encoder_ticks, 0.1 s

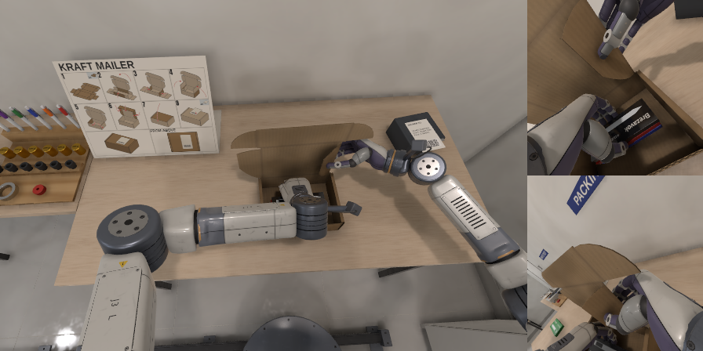R joints 32 37 -37 86 108 -39 15, 597 -89 162, -15 94 -30, 99 15 -1, 20, tips 14 24 125, 21 61 126, 4 58 126, -12 56 122, -28 60 110. L joints 66 18 -95 101 27 -83 93, 521 -16 48, 2 0 -100, -100 -3 -2, 45, tips 15 -17 124, 20 -77 125, 4 -77 125, -13 -77 122, -27 -72 110. Torso joints 723. Base. Camera 253 86 728, 47 -1 -88, -5 -100 -2
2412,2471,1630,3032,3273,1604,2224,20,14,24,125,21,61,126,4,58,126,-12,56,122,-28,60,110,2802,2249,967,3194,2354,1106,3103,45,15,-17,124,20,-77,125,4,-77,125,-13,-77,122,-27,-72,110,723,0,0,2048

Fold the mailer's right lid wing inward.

2417,2467,1628,3025,3272,1604,2225,13,15,33,124,21,56,125,4,58,125,-12,55,121,-27,56,110,2797,2248,962,3186,2352,1112,3103,30,18,-50,115,20,-58,121,4,-66,122,-12,-73,121,-27,-72,110,722,0,0,2048
